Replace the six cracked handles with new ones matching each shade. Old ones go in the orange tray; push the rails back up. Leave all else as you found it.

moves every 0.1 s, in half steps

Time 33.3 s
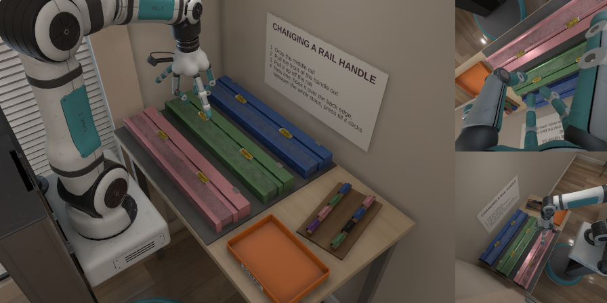C543 R474664480500600500574500567032t500476647i613463629m514519646r485520646l387463629e429569394

hold
hold
R502480482
R504472466502502499500
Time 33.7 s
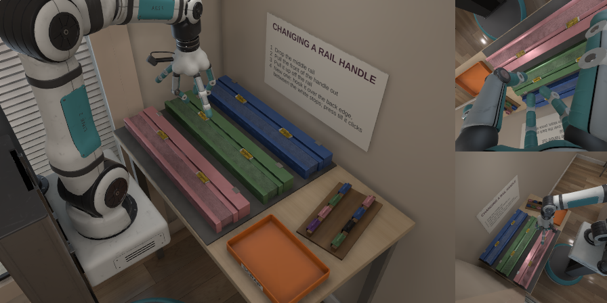C543 R474663479500600500574500567032t500476647i613463629m514519646r485520646l387463629e428569393

R504514455502504499500
R504570452500506500500
R504600462500506500500
R504606473501504497500
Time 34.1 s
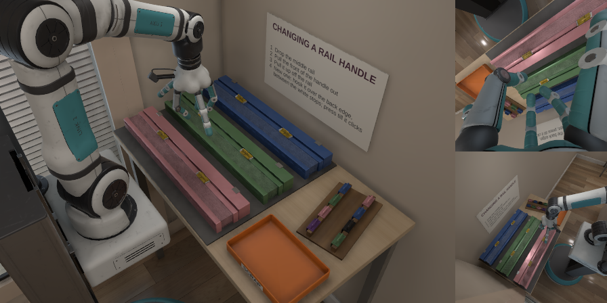C543 R475674470500600501577499564032t500476647i613463629m514519646r485520646l387463629e427569390

R503608479501504497500
R502610484502504499500
R501610487502504499500
R501608490502504499500
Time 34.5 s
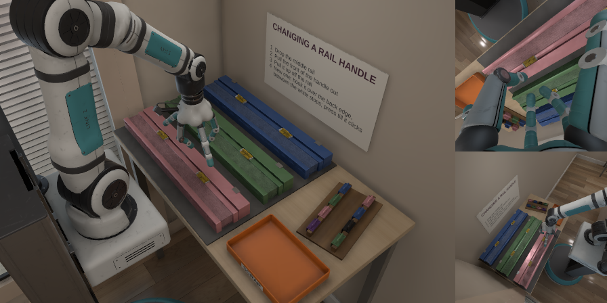C543 R476698467501600501578498562032t500476647i613463629m514519646r485520646l387463629e433570400

R502600492502504499500
R500586493503504498500
R500562493503504498500
R499540496
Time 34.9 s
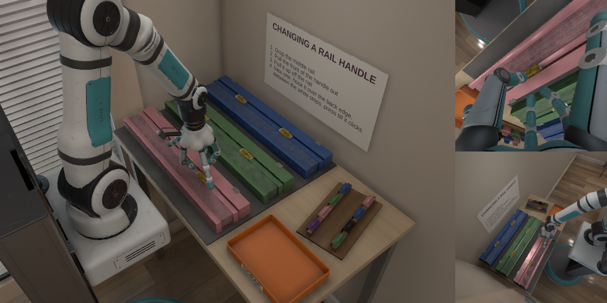C543 R476717466502600502580497559032t500476647i613463629m514519646r485520646l387463629e441573413

R501520497500502500500
hold
hold
R499498498
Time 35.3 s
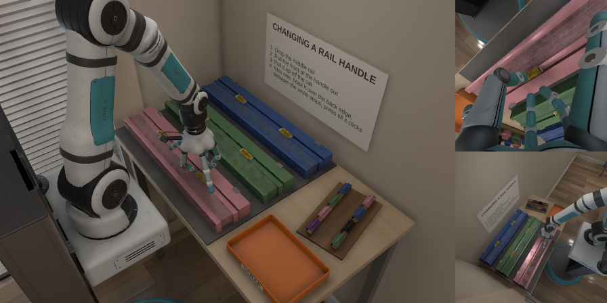C543 R476719466502600502581497559032t500476647i613463629m514519646r485520646l387463629e443573415

hold
hold
hold
R501520497t500503500m498498500r502498500
R501542497t500505500m498497500r503497500
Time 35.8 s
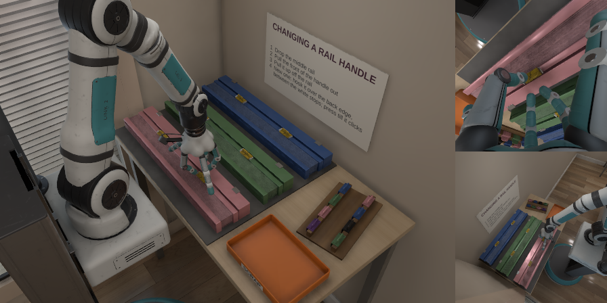C543 R476723466502600502581497559030t500477647i613463629m514519646r486519646l387463629e444574417

R501544497t500505500m497497500
R502534499t500505500m497496500r503496500
R501522497t500505500r503496500
R501512497t500505500m498496500
